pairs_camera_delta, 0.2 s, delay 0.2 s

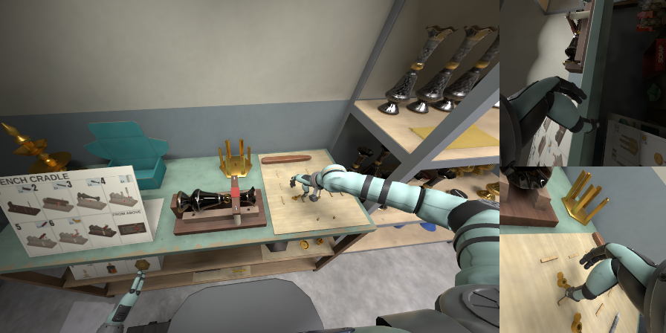R 207 102 712, -1 68 74, -54 -62 56, 50, tips 12 8 104, 18 71 105, 3 71 105. L -396 402 586, -32 -25 92, -53 84 4, 44, tips 13 -10 104, 17 -67 105, 3 -67 105. Base. Head -6 44. Camera 1463, 0 -68 -73

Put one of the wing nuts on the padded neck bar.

R: position x=+0 y=+8 z=+7 rotation rx=-0.4 ry=+0.6 rz=+0.4 thumb thumb_x=+0 thumb_y=+0 thumb_z=+0 index index_x=+0 index_y=+0 index_z=+0 middle middle_x=+0 middle_y=+0 middle_z=+0 | L: position x=+0 y=+0 z=+0 thumb thumb_x=+0 thumb_y=+0 thumb_z=+0 | base forward=+0 left=+0 turn_left=+0.0
